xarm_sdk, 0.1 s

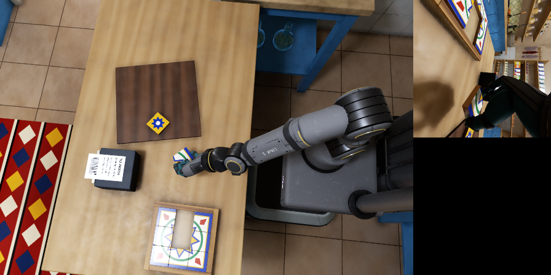R 496 91 73, 44 -47 -76, 73 69 0, 34, tips 13 7 104, 13 69 106, 5 38 53. Base. Camera 395 270 1032, 4 -26 -97, -99 -11 -1
arm.set_servo_cartesian([495.9, 90.9, 73.0, -180.0, 40.3, 133.4])
arm.set_gripper_position(358)
arm.move_thumb(13.1, 6.9, 104.4)
arm.move_index(13.2, 69.5, 105.5)
arm.move_middle(5.4, 37.5, 53.1)
base.move(0.0, 0.0, 0.0)

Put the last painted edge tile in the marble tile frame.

arm.set_servo_cartesian([490.0, 133.5, 74.2, -180.2, 40.2, 144.3])
arm.set_gripper_position(195)
arm.move_thumb(13.6, 18.3, 103.6)
arm.move_index(13.5, 59.0, 104.8)
arm.move_middle(5.4, 37.1, 53.3)
base.move(0.1, 0.1, 0.0)
